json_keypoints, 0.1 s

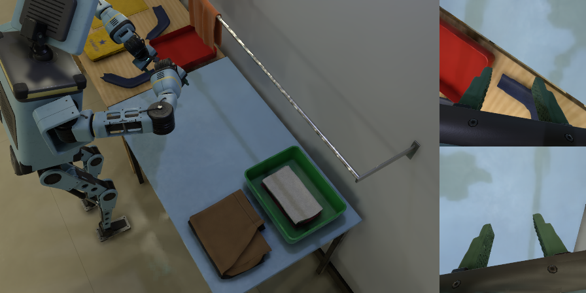R 563 -101 189, 36 10 -93, 90 25 37, 55. L 510 88 186, 35 9 -93, -90 -24 -36, 55. Base. Camera 40 -1334 1730, 28 47 -84, 86 -51 -1
{"right": {"points": [520.4, -112.5, 300.5, 529.6, -110.1, 175.2, 596.5, -91.4, 202.8]}, "left": {"points": [467.6, 77.3, 297.4, 475.9, 78.9, 171.9, 543.8, 97.2, 199.3]}, "base": [0.0, 0.0, 0.000]}

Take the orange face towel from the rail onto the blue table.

{"right": {"points": [520.3, -112.9, 300.5, 529.6, -110.4, 175.2, 596.5, -91.8, 202.8]}, "left": {"points": [467.5, 76.9, 297.4, 475.8, 78.6, 171.9, 543.7, 96.9, 199.3]}, "base": [-3.4, 7.2, 0.003]}
